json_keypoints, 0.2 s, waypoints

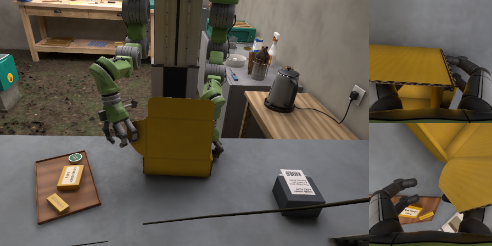R 624 -211 121, 23 19 -96, 72 62 30, 47, tips 19 -31 131, 18 32 131, -18 31 131, -18 -31 131. L 540 99 -1, 2 -2 -100, 4 100 -2, 46, tips 18 31 130, 18 -31 129, -18 -31 130, -18 31 131. Base. Camera 1347 -79 674, -84 9 -54, 7 100 6
{"right": {"points": [597.2, -233.6, 236.0, 600.3, -231.6, 111.6, 648.4, -190.0, 131.2], "thumb": [18.6, -31.0, 130.6], "index": [18.4, 31.6, 130.8], "middle": [-18.4, 30.8, 130.6], "ring": [-18.4, -31.1, 130.5]}, "left": {"points": [537.3, 101.7, 119.1, 541.4, 131.8, -1.6, 539.0, 65.7, 0.0], "thumb": [18.4, 31.5, 130.5], "index": [18.4, -30.6, 129.4], "middle": [-18.4, -30.6, 130.1], "ring": [-18.4, 30.8, 130.6]}, "base": [0.0, 0.0, 0.000]}

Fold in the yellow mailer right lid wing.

{"right": {"points": [554.3, -204.1, 224.7, 559.7, -205.6, 100.4, 604.6, -161.8, 119.0], "index": [18.4, 30.2, 130.1], "middle": [-18.4, 31.0, 130.7], "ring": [-18.4, -30.9, 130.5]}, "left": {"points": [536.1, 99.6, 104.3, 539.2, 137.8, -15.6, 537.0, 61.8, -15.8], "thumb": [18.4, 30.6, 130.6], "index": [18.4, -40.2, 137.4], "middle": [-18.4, -38.4, 134.1], "ring": [-18.4, 32.1, 130.7]}, "base": [0.0, -0.1, 0.000]}
